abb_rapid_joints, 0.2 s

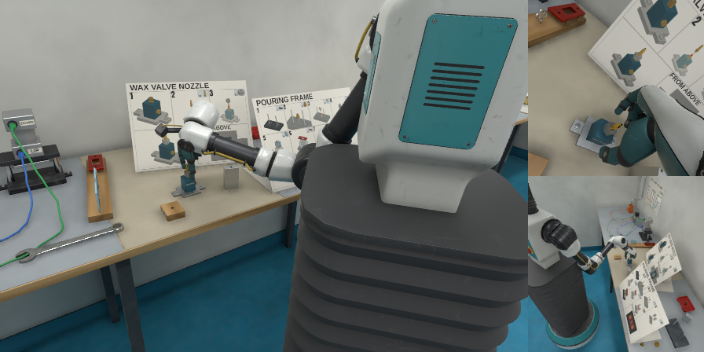R joints 18 1 86 -27 -78 49, 516 -317 896, 0 0 -100, 65 -76 0, 38, tips 15 10 125, 15 83 125, 6 43 74, -10 40 65, -22 39 58. Torso joints 436. Base. Camera 126 549 1382, 16 -87 -47, -98 -20 5
MoveAbsJ [17.9,1.4,85.5,-26.7,-78.3,48.8], vmax, fine, tool0;
g_MoveTo 37.7;
Set_thumb [14.5,10.4,124.7];
Set_index [15.1,82.7,125.2];
Set_middle [6.2,43.5,73.8];
Set_ring [-9.8,40.2,64.9];
Set_little [-21.8,38.9,58.2];
Set_torso [435.9];
Set_base [0.0,0.0,0.0];

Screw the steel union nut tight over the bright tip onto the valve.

MoveAbsJ [18.8,1.3,88.5,-26.5,-81.8,47.0], vmax, fine, tool0;
g_MoveTo 37.5;
Set_thumb [14.1,10.0,124.5];
Set_middle [6.5,43.2,73.6];
Set_ring [-9.8,40.2,66.2];
Set_little [-20.7,39.0,59.7];
Set_base [0.0,-0.1,0.0];
